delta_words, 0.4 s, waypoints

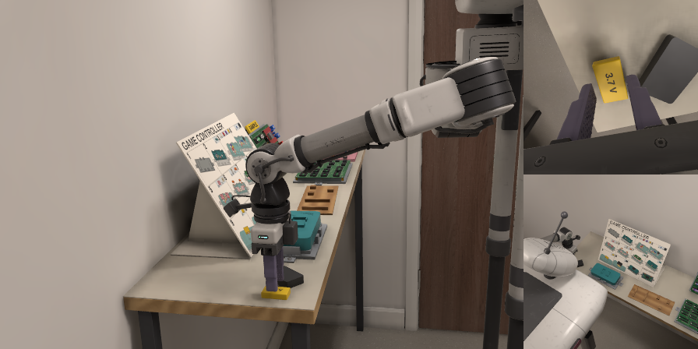R 0 449 944, 0 100 0, 29 0 96, 34. Base. Camera 483, -1 25 97, 100 6 0

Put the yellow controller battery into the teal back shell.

R down 14 tipaway 0 B499500500
